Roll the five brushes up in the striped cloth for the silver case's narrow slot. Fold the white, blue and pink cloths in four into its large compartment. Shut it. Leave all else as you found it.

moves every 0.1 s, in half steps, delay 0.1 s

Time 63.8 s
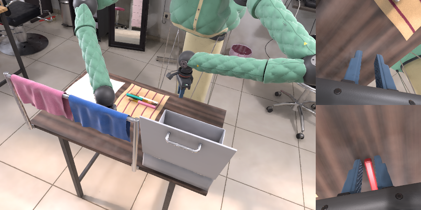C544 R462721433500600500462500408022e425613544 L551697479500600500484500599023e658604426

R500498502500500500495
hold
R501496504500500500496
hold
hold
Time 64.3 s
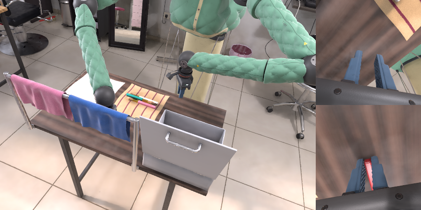C544 R462721433500600500462500408012e425613544 L551697479500600500484500599023e658604426

hold
R500478502 L500498502500496500500
R501460504 L503498503500494500500
R503448505 L505498505500490500500
R507448511 L505500505500486500500
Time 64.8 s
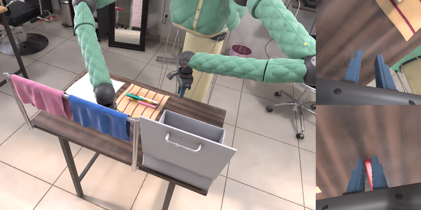C544 R462716434500600500462500408012e424611544 L551697479500600500481500598023e659604426

R524454523e494482501 L507500504500484500500
R542460535e494484501 L507500504500482500500
R562464548e493486504 L507500504498480500500
R578470563500498500500e493492506 L507500504498480500500
R585478567e497496503 L510500506500482500500
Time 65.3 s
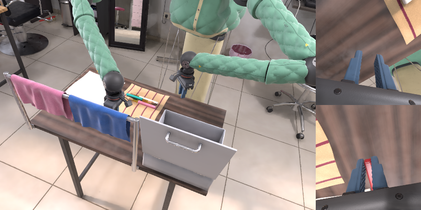C544 R472706442500600500462499408012e420604547 L553698479500600500465500594023e661605427

R587482566 L510498506500480500500
R583490566502498500500 L507500504500480500500
R580496562e507510494 L507500504500480500500
R575500557e510510489 L509500504500482498500
R579500558e513514486 L509500504500480498500
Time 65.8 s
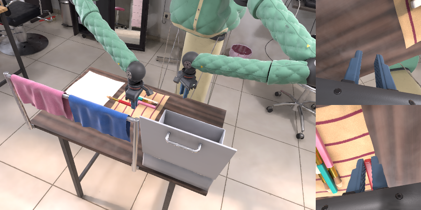C544 R494703458499600500463500407012e418603549 L556698480500600500449500586023e664607428

R577500559e513514486 L508500506500480500500
R577500559500498498500e515516486 L508500506500480500500
R569500559e514518488 L507500504500482500500
R562504558500498500500 L507500504500482500500
R554510556 L507500504498482500500
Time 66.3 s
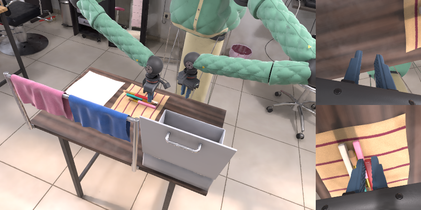C544 R514704474500600499464499407012e420605547 L558699480500600500434500575023e667608429

R544518553 L507500502498484500500
R531526540 L505498503500488500500
R519530524 L505498505500490500500
R507530511 L503498503500492500500
R501526506 L503500503500494500500
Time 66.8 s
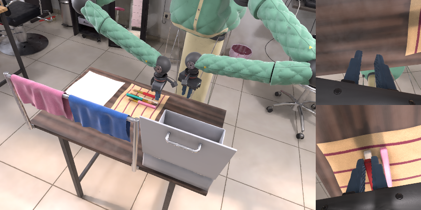C544 R523711483500600500465500406012e422611546 L560699481500600500425500567023e669609430

R499512502
Re505500495
hold
R501498504
hold
